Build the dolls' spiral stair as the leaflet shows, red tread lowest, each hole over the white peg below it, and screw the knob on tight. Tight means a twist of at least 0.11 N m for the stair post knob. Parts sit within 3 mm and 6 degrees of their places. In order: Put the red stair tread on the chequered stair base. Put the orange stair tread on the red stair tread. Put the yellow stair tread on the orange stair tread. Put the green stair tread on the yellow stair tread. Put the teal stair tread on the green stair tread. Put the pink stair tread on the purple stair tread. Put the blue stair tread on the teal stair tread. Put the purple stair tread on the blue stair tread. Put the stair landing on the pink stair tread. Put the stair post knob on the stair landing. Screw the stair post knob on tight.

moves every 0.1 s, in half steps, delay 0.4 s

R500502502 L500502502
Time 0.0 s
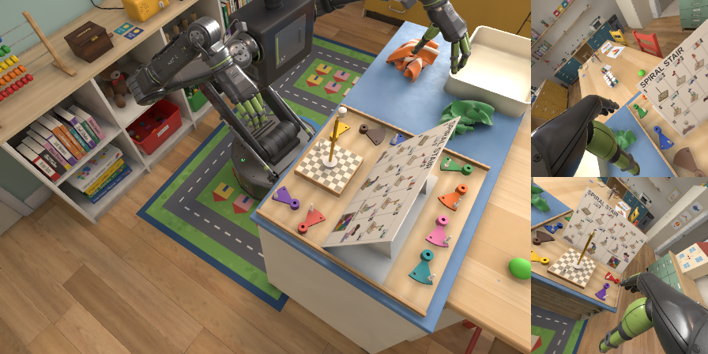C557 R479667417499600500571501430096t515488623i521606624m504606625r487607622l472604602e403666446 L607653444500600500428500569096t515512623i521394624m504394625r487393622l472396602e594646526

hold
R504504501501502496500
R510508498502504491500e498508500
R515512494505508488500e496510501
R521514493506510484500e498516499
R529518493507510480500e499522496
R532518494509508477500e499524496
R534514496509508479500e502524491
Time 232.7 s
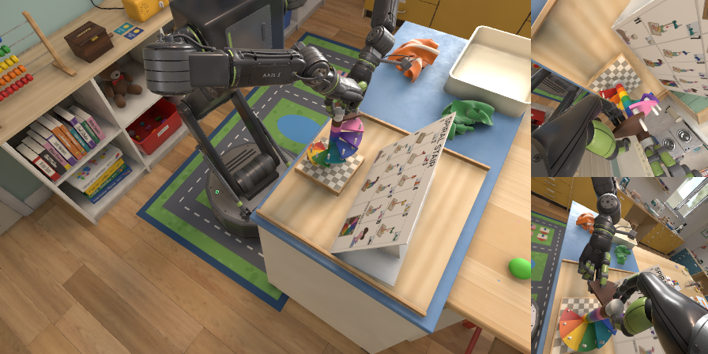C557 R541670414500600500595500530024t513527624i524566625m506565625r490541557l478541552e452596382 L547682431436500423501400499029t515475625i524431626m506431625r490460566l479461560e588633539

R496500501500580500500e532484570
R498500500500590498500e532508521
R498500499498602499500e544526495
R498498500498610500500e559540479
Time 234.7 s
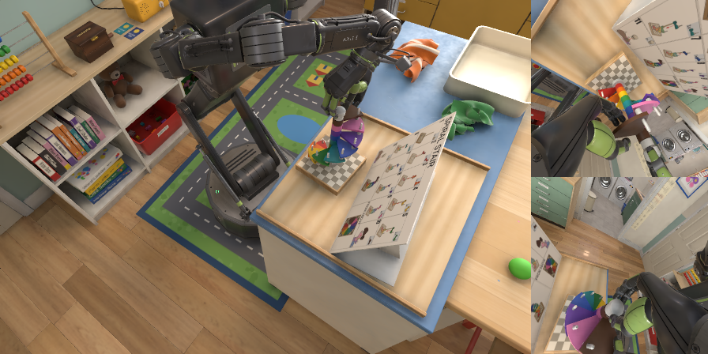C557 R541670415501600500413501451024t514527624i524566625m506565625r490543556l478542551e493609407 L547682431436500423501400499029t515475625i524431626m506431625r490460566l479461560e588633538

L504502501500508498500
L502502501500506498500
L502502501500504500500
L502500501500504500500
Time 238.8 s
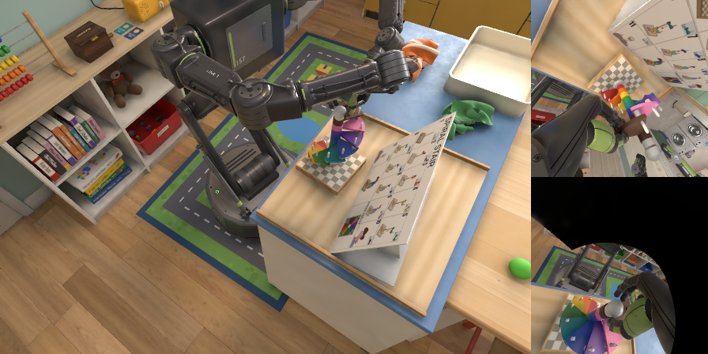C557 R542670416500600500445500584038t515521624i524573625m506574625r490540566l478539560e487632389 L550682432429500429501400500002t515465625i524449626m506447624r490458556l478458551e588635538

Ri500488500m500488500
Rt500502500i500497500m500498500
Rt501513496i498494498m499495497r500500499l500501498
Rt503528489i497488495m499488493r500500497l501500497
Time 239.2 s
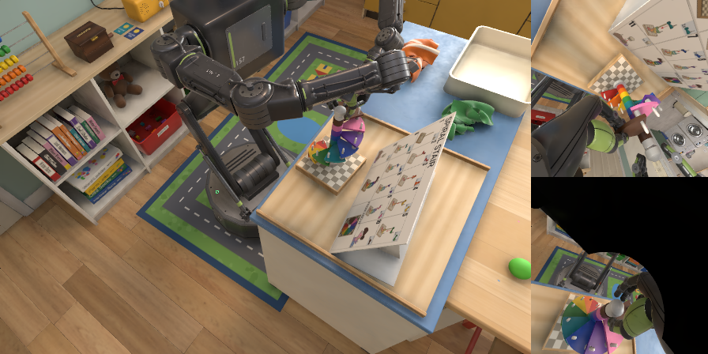C557 R542671416500600500445500583038t515521624i524573625m506574625r490540566l478539560e487632389 L550683432429500429501400499002t515465625i524449626m506447624r490458556l478458551e588635538

Rt504537483i497482493m499483491l501501497
R496502501t504535484m500484492r500500497l501501497
Rt504536484i497479493m500482493r500500497
Rl500500498
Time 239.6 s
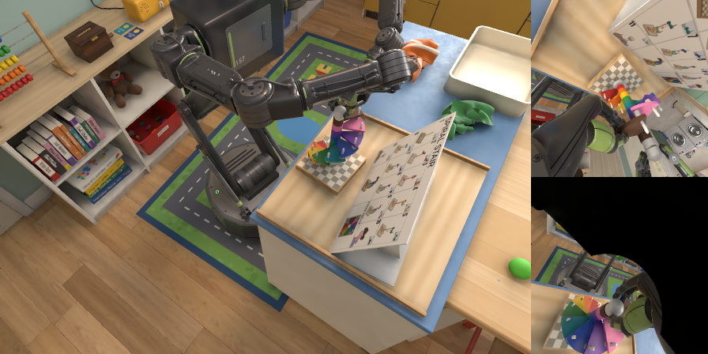C557 R542671416500600500445500583026t515526625i525567626m506567626r490540566l478539560e487632389 L550682432429500429501400499002t515465625i524449626m506447624r490458556l478458551e588635538

R496502501500504498500r500500497l500500498
R496502501500520498500
R496504501500540500500r500501497l500501498
R496504501500556500500e460500465
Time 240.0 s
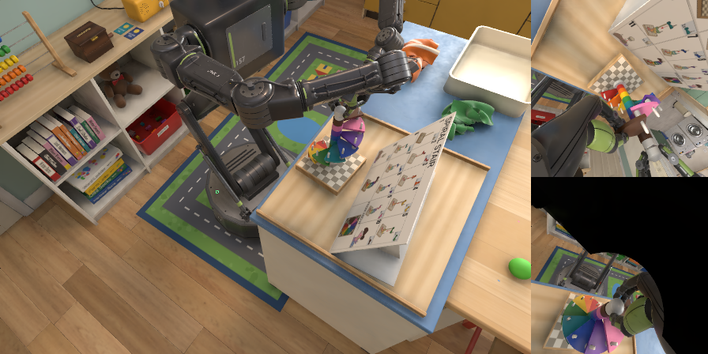C557 R542671416500600499445500584022t515529624i524567625m506565624r490540562l479540556e487632389 L550683432429500429501400499002t515465625i524449626m506447624r490458556l478458551e588635538

R496506501500570500500
R496506501500582500500r500501498l500501498e434496453
R496506501500588498500
R496506501500592498500
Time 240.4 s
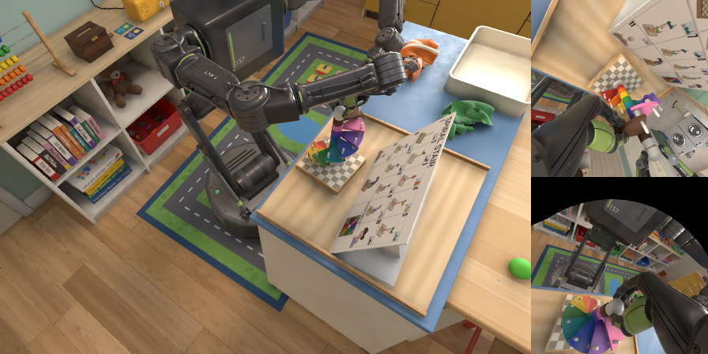C557 R542671416500600499458501591022t514528624i523566625m507565625r490541559l478540553e484633386 L550683432429500429501400499002t515465625i524449626m506447624r490458556l478458551e588635538

R496506501502594500500e426474467
R499506502502594500500
R499506502500592498500
R499506502500586498500
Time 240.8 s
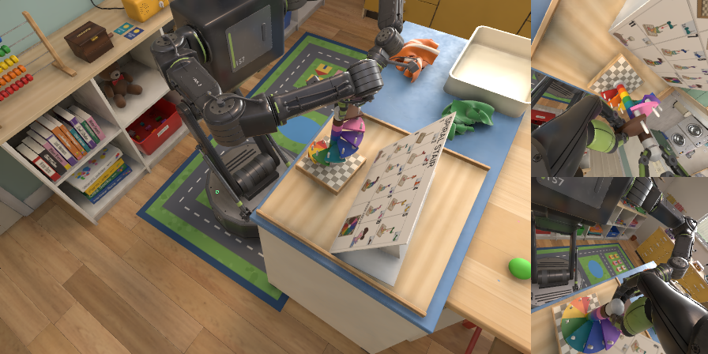C557 R542671416500600498515502599022t514528624i523566625m507565625r490542556l478542551e470632376 L550683432429500429501400499002t515465625i524449626m506447624r490458556l478458551e588635539

R499506502501580498500t507537483i498481493r500501500e474428513
R499506502500578498500
R499506502500574500500
R499504502500570500500
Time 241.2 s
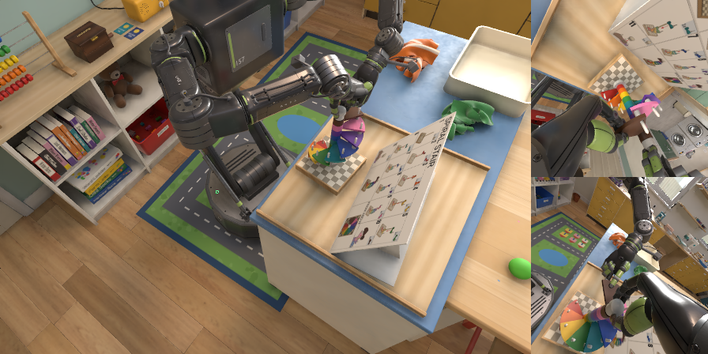C557 R542671416499600499569501572022t513528624i523565625m507565625r490542556l478542551e456624371 L550683432429500429501400499002t515465625i524449626m506447624r490458556l478458551e588635539

R499504502500566500500
R499504502500560498500t510537483
R499504502500556498500
R499504502498552500500
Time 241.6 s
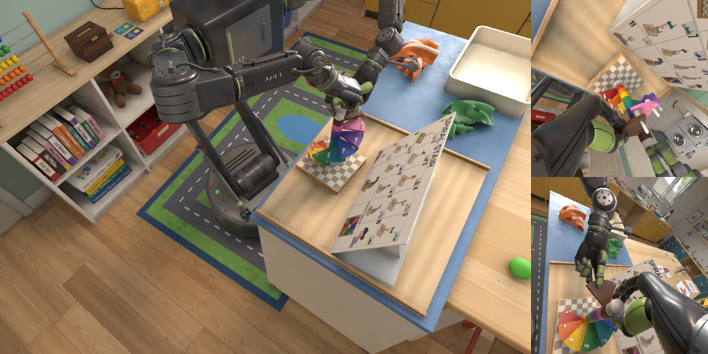C557 R542671416500600500599500514022t512528624i525564625m507565625r490543556l478542551e453609375 L550683432429500429501400499002t515465625i525449626m506447624r490458556l478458551e588635539

R499504502498550500500
R500504502500546500500e535478532
R500504502500542500500t511537483m498482492
R499504502500540500500
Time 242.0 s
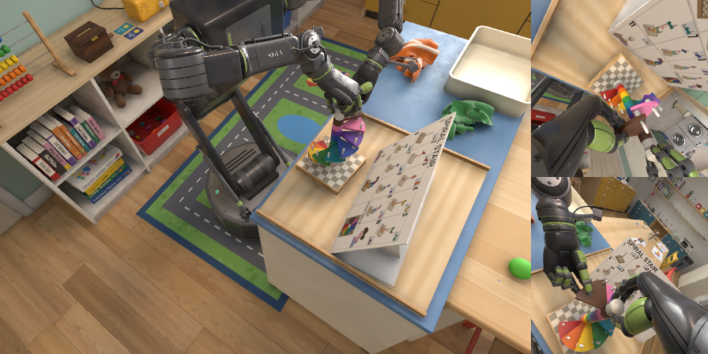C557 R542671416501600500595500470022t512528624i525564625m507565625r490543556l478542551e457602380 L550683432429500429501400499002t515465625i525449626m506447624r490458556l478458551e588635539

R499504502500538500500
R500504502498538500500t512537483
R500504502498538500500
R499504502500538500500
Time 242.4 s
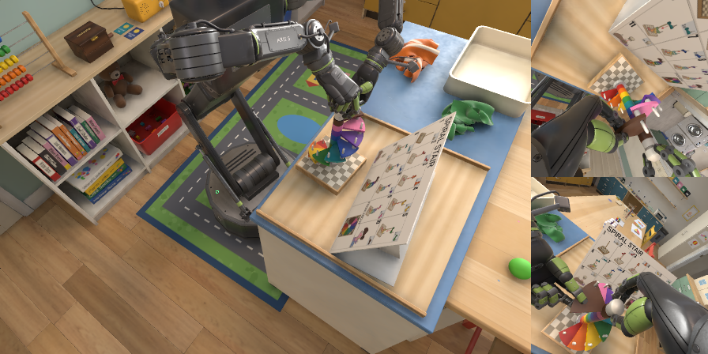C557 R542670416500600500582500442022t512528624i525564625m507565625r490543556l478542551e464597387 L550683432429500429501400499002t515465625i525448626m506447624r490458556l478458551e588635539

R500504502500538500500e526492531
R500504502500538500500
R500504502500536498500
R500504500500536498500t512537483i495480493
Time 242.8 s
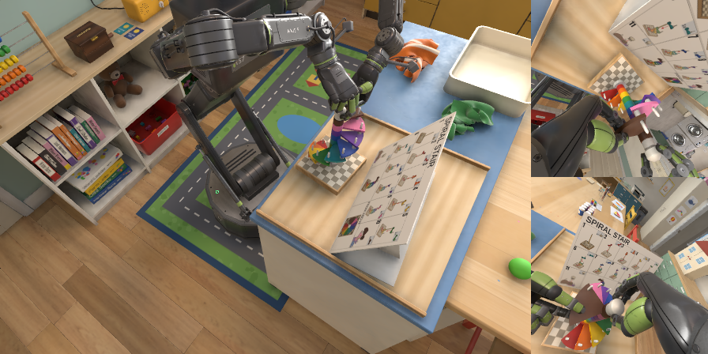C557 R542670416500600500562500422021t512528624i525565625m505565625r490543556l478542551e470596392 L550683432429500429501400499002t515465625i525448626m506447624r490458556l478458551e588635539

R500504500500538500500e529510517
R500504502500538500500e531522509
R500504502500538500500e532532502
R500502500500538500500e529534501
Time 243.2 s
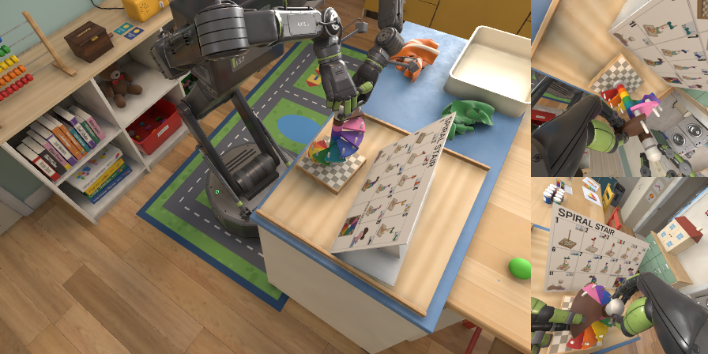C557 R542670416500600500535500406021t513529624i525565625m505565625r490543556l478542551e475595398 L550683432429500429501400499002t515465625i525448626m506447624r490458556l478458551e588635539

R500502500500538500500e530536503
R500502500500538500500e527538501
R500502500500538500500e527538501
R500502500500538500500e525538502
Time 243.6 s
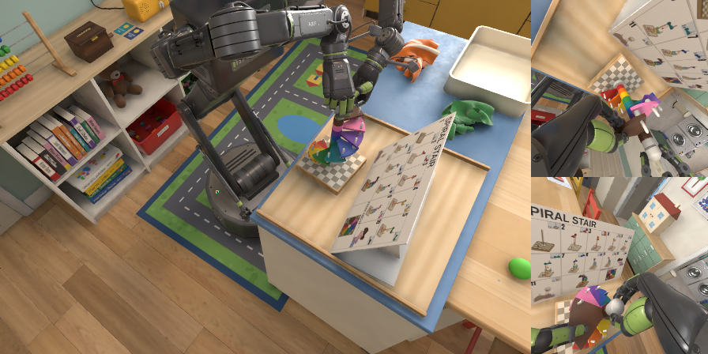C557 R542670416500600500508500400022t514528624i523566626m504564625r490543556l478542551e481599399 L550683432429500429501400499002t515465625i525448626m506447624r490458556l478458551e588635538

R500502500500538498500
R498502500500540498500
R498502500500538500500
R500502498500530500500t509537483i498479492m501484493
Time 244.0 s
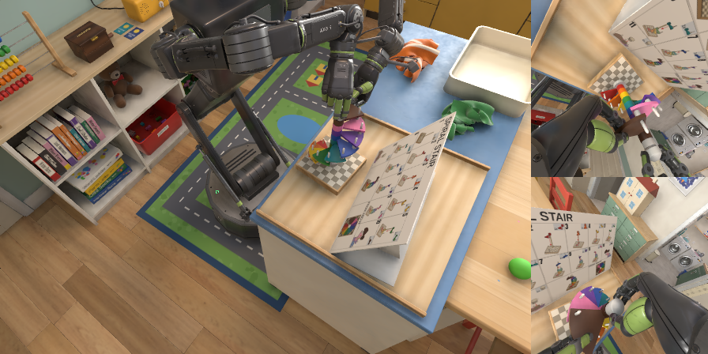C557 R542670416500600500480500402022t515528624i523566626m504564625r490543556l478542551e486606399 L550683432429500429501400499002t515465625i525448626m506447624r490458556l478458551e588635538

R498502499500520500500
R498502499500516500500
R500502498500514500500
R500502500500514500500
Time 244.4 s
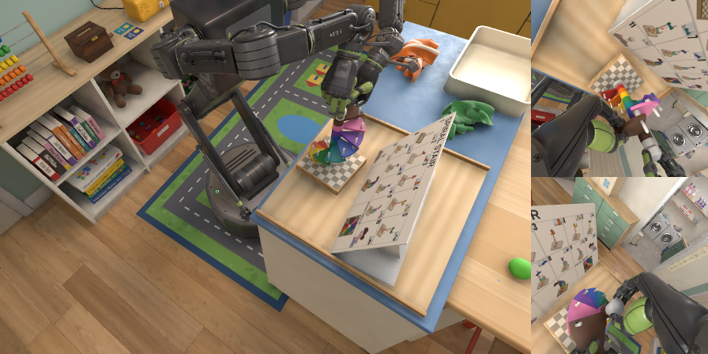C557 R542671416500600500454500411022t515528624i523566626m504564625r490543556l478542551e490611401 L550683432429500429501400499002t515465625i525448626m506447624r490458556l478458551e588635538

R498502500500514500500
R498502499500522498500
R498502499500532498500
R498502500500538500500
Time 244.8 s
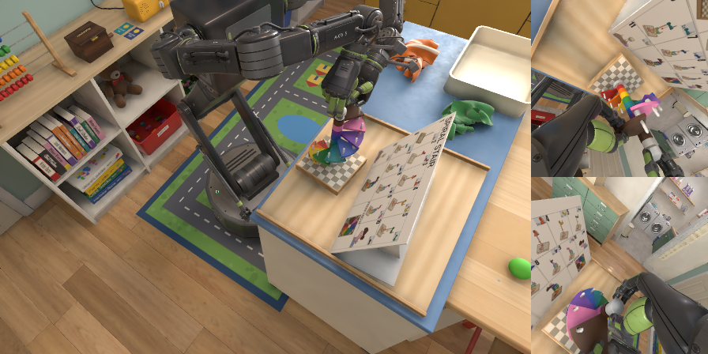C557 R542671416500600500444500417022t514528624i524566625m505565625r490543556l478542551e491612402 L550683432429500429501400499002t515465625i525448626m506447624r490458556l478458551e588635538

R498502500500538500500
R498502500500536500500
R498502499500532500500e508488523
R498502499500520500500
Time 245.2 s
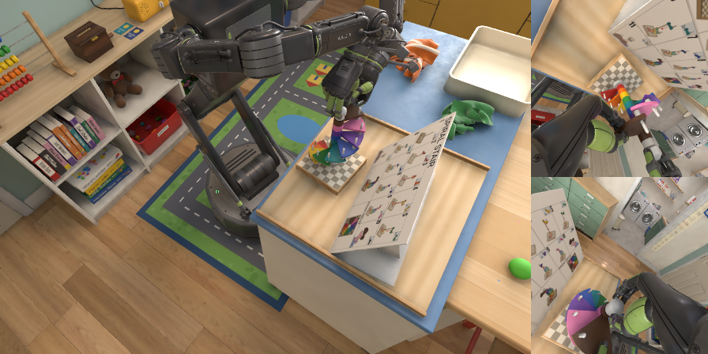C557 R542671416501600500431500427022t514528624i524565625m505565625r490543556l478542551e492612404 L550683432429500429501400499002t515465625i525448626m506447624r490458556l478458551e588635538

hold
hold
Rt507524492i497487496m500490496
R496500501500498500500t501504499i499498499m500498499
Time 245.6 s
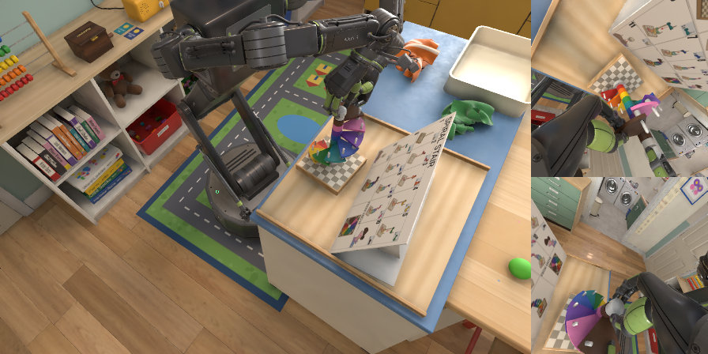C557 R542670416500600499415500447022t514528624i525565625m505565625r490543556l478542551e494610408 L550683432429500429501400499002t515465625i525448626m506447624r490458556l478458551e588635538

R496500501500488500500t500498500i500502500m500502500
R496500501500474500500t500496500i500504500m500503500e495504489
R496500499500442498500t501492500i500507500m500507500r500499501l500499501e489508474
R498500499500412500500i499507500m501508500r500499504e478506462
R496500501500398500500t501496500i499503500m501505500l501498505e468500456
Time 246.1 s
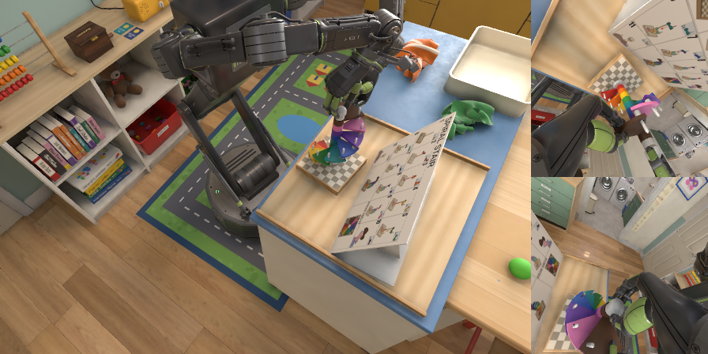C557 R542670416500600499414500449023t513528624i524566625m505565625r490543556l478542551e494609409 L550683432429500429501400499002t515465625i525448626m506447624r490458556l478458551e588635538

R496500501500396500500m501501500r500499507l501499504
R496500501500396500500m500499500e450474459
R498500500500396500500i500499500r500499505l501499503
R496502499500396500500
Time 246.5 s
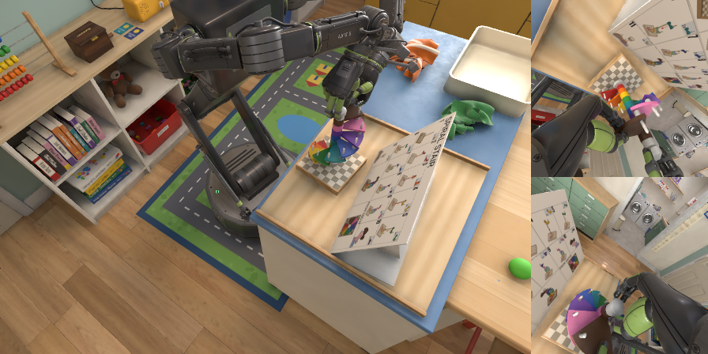C557 R542670416500600500442500418037t514521624i524573625m506572625r490542557l478541552e491610403 L550683432429500429501400499002t515465625i525448626m506447624r490458556l478458551e588635538

R496502499500396500500l500499503
R496502499500396500500
R496502501500404500500
R496502499500440498500l500501501
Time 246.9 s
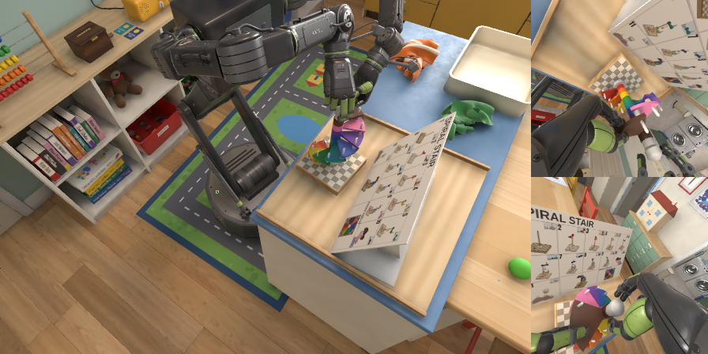C557 R542670416500600500508500400039t514520624i524573625m506573625r490541564l479540556e481607393 L550683432429500429501400499002t515464625i525448626m506447624r490458556l478458551e588635538

R496500499501480498500
hold
hold
R498504500t501505501i500494500m500494500
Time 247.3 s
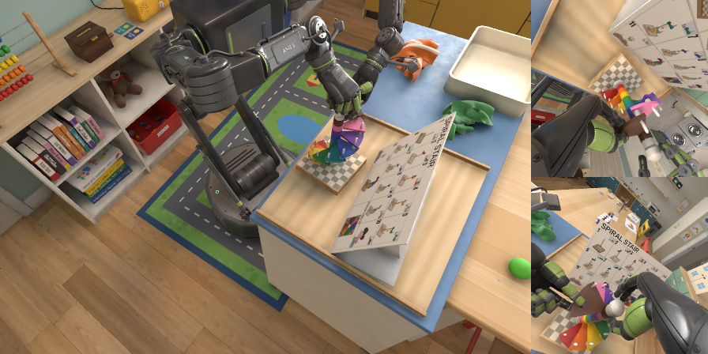C557 R542670416499600499581500442038t514520624i524573625m506573625r490540566l479538559e466612379 L550683432429500429501400499002t515465625i525448626m506447624r490458556l478458551e588635538

R498504499500500502500t501511501i500488500m500488500
Rt500511500i500488500m500488500
Rt500505500i500494500m500494500 Lt501482494m500505497r500499500
Rt501515496i499494498m500494497r500500499l500500499
